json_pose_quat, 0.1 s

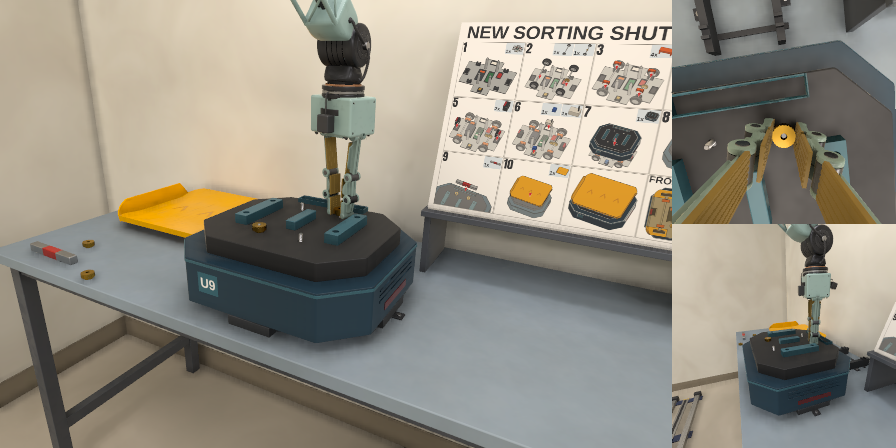R 949 -53 189, 0 0 -100, -30 -96 0, 28. Base. Camera 52 -495 510, 84 42 -34, 46 -89 3
{"arm": {"position": [0.949, -0.053, 0.189], "rotation": [0.002, 0.989, -0.150, 0.002], "gripper": 0.028}, "base": [0.000, 0.000, 0.000]}

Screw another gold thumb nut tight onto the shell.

{"arm": {"position": [0.948, -0.052, 0.192], "rotation": [0.001, 0.975, -0.223, -0.002], "gripper": 0.013}}
